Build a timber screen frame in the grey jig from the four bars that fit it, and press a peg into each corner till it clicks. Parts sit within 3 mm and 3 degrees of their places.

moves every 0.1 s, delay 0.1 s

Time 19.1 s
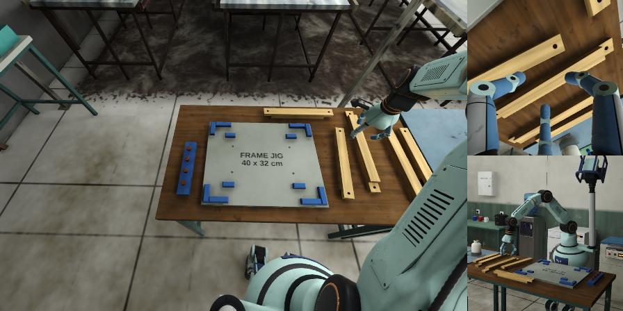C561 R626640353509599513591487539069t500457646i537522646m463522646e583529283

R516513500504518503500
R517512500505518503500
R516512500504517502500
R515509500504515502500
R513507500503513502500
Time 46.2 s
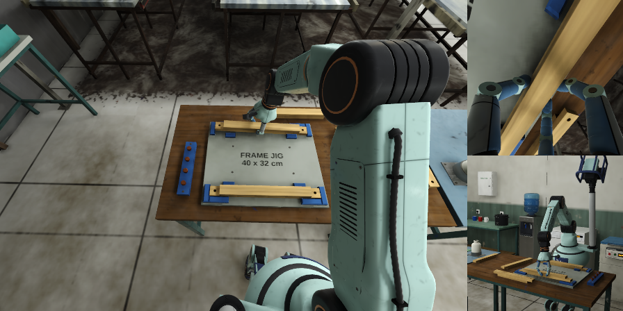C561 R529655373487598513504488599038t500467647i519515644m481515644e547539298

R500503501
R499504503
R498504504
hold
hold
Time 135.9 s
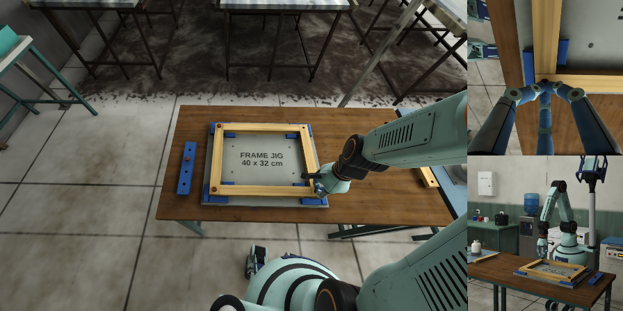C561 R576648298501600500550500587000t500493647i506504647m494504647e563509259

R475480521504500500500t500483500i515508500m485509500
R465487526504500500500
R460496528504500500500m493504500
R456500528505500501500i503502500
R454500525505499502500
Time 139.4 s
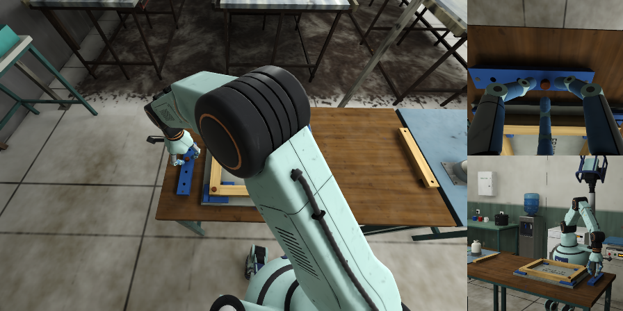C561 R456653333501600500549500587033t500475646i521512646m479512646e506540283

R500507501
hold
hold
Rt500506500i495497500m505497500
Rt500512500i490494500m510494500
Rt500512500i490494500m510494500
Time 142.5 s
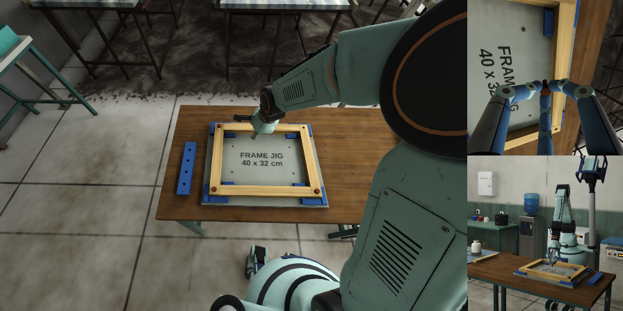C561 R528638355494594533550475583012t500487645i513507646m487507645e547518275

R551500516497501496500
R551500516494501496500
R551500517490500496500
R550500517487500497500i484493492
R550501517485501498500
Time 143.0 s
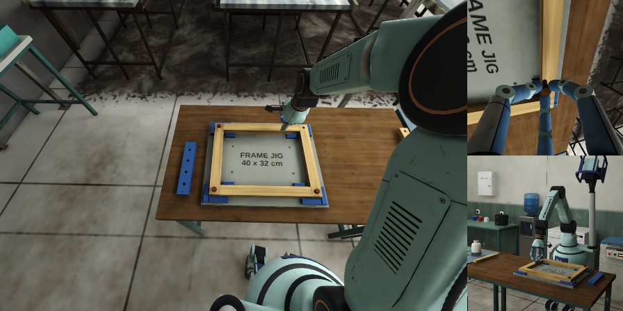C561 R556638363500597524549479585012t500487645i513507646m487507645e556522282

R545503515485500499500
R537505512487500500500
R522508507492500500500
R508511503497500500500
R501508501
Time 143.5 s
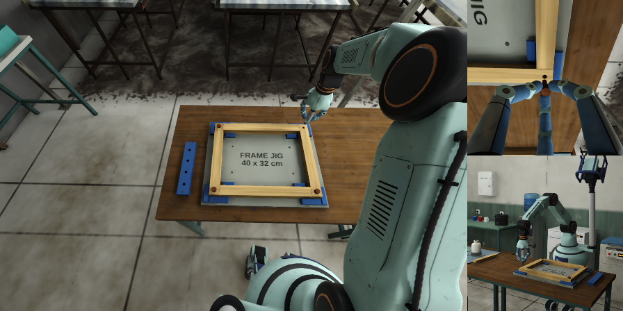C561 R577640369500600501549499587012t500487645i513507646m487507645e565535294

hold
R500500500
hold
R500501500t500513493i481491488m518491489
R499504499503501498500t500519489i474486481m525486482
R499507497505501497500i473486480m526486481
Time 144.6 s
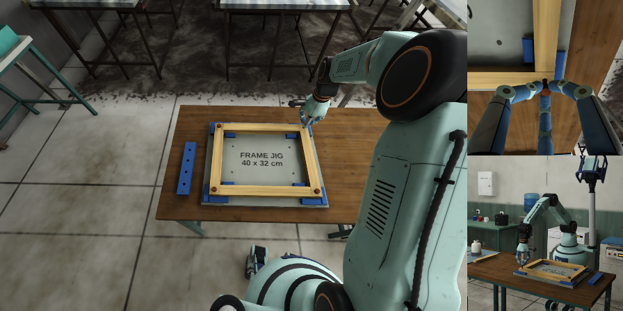C561 R577647369503600505549494587011t500488645i512507645m488507645e564536295

R501510500
R501511500
R500512500
R500511500
R501511500
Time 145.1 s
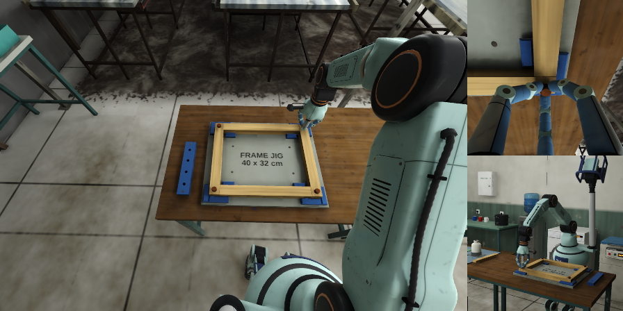C561 R577651369503600506549494587011t500488645i512507645m488507645e565538296

R501509501t500519489i474485481m526485481
hold
hold
R501505501t500510495i486492492m514492492
R501502501t500501500i499500500m501500500
R501501501t500498500i501501500m499501500
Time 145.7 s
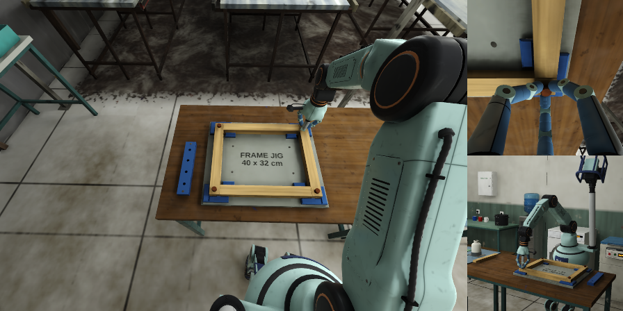C561 R577651369503600505549494587012t500488645i513508645m487508645e565538297

R501500500
R501494501497500502500
R501487502494500503500
R501486501
R501490500
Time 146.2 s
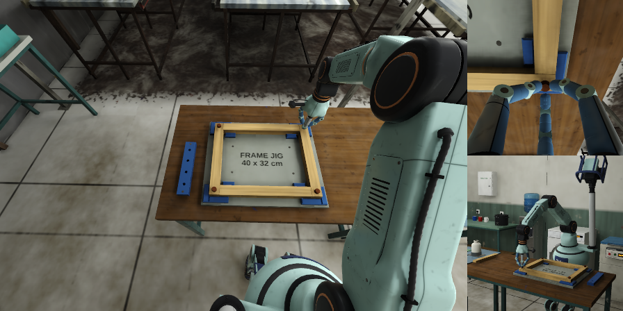C561 R578648370500600500550500587015t500486645i514509645m486509645e565539297

R500495500t500498501i501500501m499500501
Rt500497502i502501501m498501501
Rt500496502
R500500500t500502501i497498500m503498500
Rt500504500i497498500
Rt500505500i497498500
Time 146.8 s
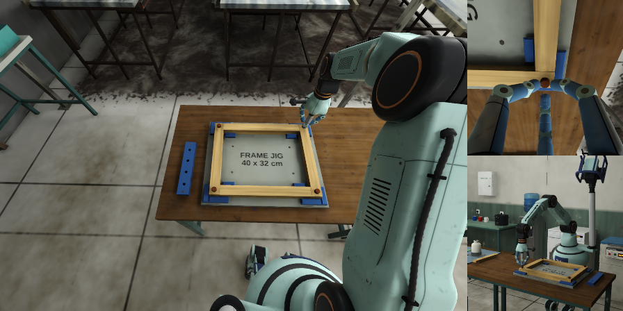C561 R578646370500600500550500587018t500483646i515509646m485509646e565538296

Rt500505500i496498500m504498500
Rt500504500i497498500m503498500
Rt500505500i496498500m503498500
Rt500505500i496497500m504498500
Rt500505500m504498500
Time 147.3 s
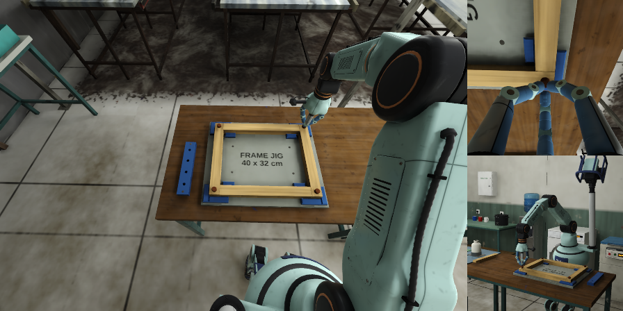C561 R578646370500600500550500587005t500491646i510506646m490506646e565538296

Ri496497500m504498500
R500504500i496497500m504497500
R500507500t500504498i496497498m504497498
R500509500t500506497i494496496m505496496
R500510499m506496496
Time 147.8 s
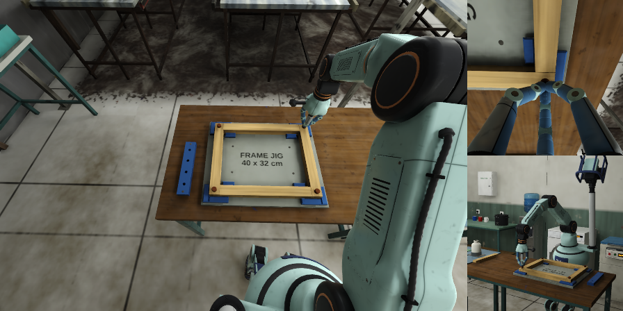C561 R578647370500600500550500587000t500493648i507504648m493504648e565539297

R500513500t500508496i491495495m508495495
R500513500
R500513500
hold
hold
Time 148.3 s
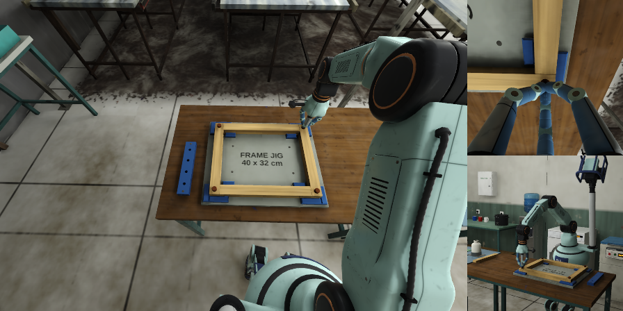C561 R578649370500600501550499587000t500494647i506504647m493505647e566539298

R501506500t500503498i496497497m504497497
R501498500t500483502i513507501m487507501
R500482500t500463501i532518501m468518501
R500465499t500460500i537521500m463521500
R499457496501500500500t500470498
R499456493502500500500t500485498
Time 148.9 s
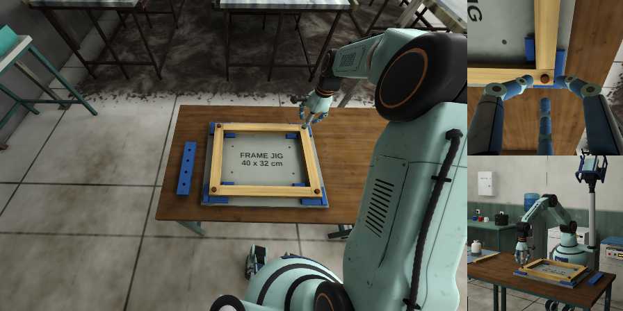C561 R578641369500600500550500587056t500463648i530517648m469518648e565536294

R498457487504500499500i506504499
R497461480506500499500
R495474470509500499500
R494486462512500498500
R493494460513500498500
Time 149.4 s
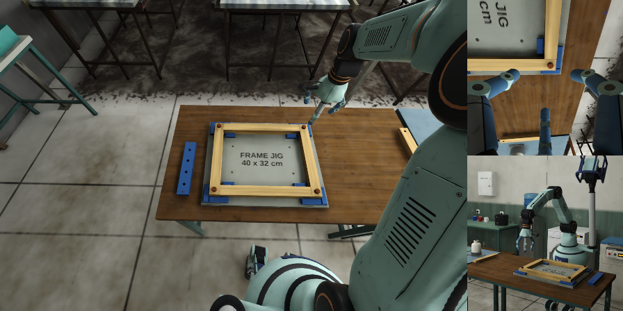C561 R576621361502599511549490586088t500448647i545526646m455526646e562519277

R494498465512500498500
R496500476508500499500
R498501485504500499500
R499501493
R499500498500500500500
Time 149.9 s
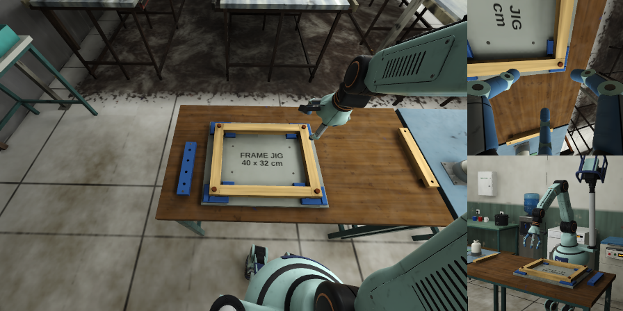C561 R574619345505596529549472583088t500448647i545526646m455526646e559508258

R500500500
hold
hold
hold
hold
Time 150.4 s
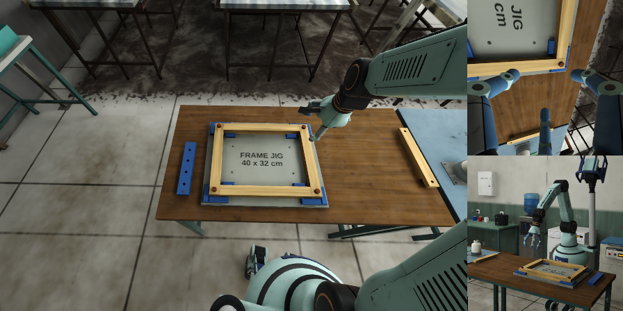C561 R574619345505596529549472583088t500448647i545526646m455526646e559508257

hold
hold
hold
hold
hold
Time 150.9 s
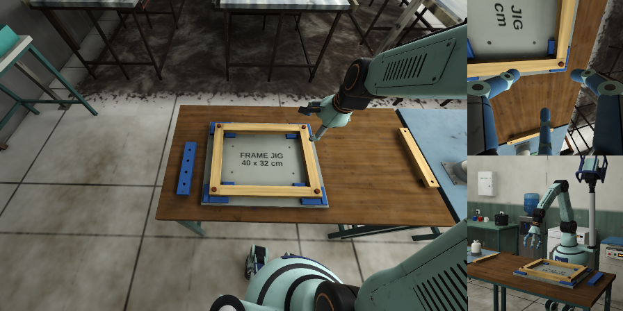C561 R574619345505596529549472583088t500448647i545526646m455526646e559508257

done
